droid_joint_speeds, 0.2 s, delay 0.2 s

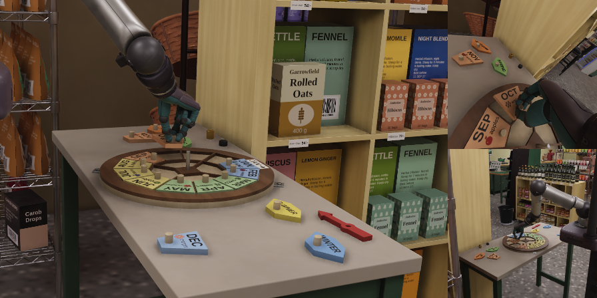R joints -49 65 -52 115 -50 -57 72, 524 127 73, 0 15 -99, 91 40 6, 5, tips 16 36 124, 24 57 125, 6 56 125, -10 43 56, -22 42 51. Torso joints 688. Base. Camera 0 -1224 437, 42 87 -26, 90 -42 5

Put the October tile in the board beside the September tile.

[0.00, 0.02, 0.03, -0.01, 0.03, 0.01, -0.02, 1.00, 0.000, 0.000, 0.000, 0.000, 0.000, 0.000, 0.000, 0.000, 0.000, 0.000, 0.000, 0.000, 0.000, 0.000, 0.000, 0.000, 0.000, 0.000, 0.00]
